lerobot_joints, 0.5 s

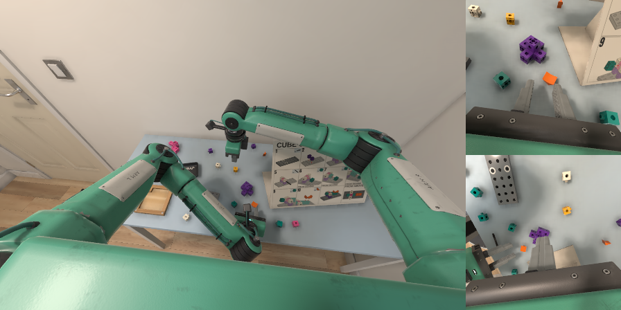R joints 74 12 -82 93 74 -95 -7, 542 46 970, 0 1 -100, 100 -7 0, 0. L joints 63 6 -125 115 2 -100 -59, 405 -36 817, 79 -9 -60, -12 -99 -1, 32. Torso joints 701. Base. Head 6 50. Camera 132 8 1487, 64 7 -77, 11 -99 0
{"right_j1.pos": 73.8, "right_j2.pos": 12.2, "right_j3.pos": -82.1, "right_j4.pos": 93.3, "right_j5.pos": 74.2, "right_j6.pos": -94.5, "right_j7.pos": -6.7, "right_grip.pos": 0, "left_j1.pos": 62.9, "left_j2.pos": 6.4, "left_j3.pos": -124.8, "left_j4.pos": 115.2, "left_j5.pos": 1.5, "left_j6.pos": -100.2, "left_j7.pos": -59.3, "left_grip.pos": 29, "t1.pos": 700.8, "forward.pos": 0.0, "left.pos": 0.0, "turn_left.pos": 0.0, "pan.pos": 6.2, "tilt.pos": 50.0}

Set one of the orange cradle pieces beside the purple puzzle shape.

{"right_j1.pos": 70.2, "right_j2.pos": 19.8, "right_j3.pos": -82.9, "right_j4.pos": 105.4, "right_j5.pos": 72.1, "right_j6.pos": -94.3, "right_j7.pos": 0.2, "right_grip.pos": 33, "left_j1.pos": 69.7, "left_j2.pos": 18.9, "left_j3.pos": -119.7, "left_j4.pos": 129.4, "left_j5.pos": 13.2, "left_j6.pos": -95.4, "left_j7.pos": -64.0, "left_grip.pos": 29, "t1.pos": 700.6, "forward.pos": 0.0, "left.pos": 0.1, "turn_left.pos": 0.0, "pan.pos": 6.2, "tilt.pos": 50.0}
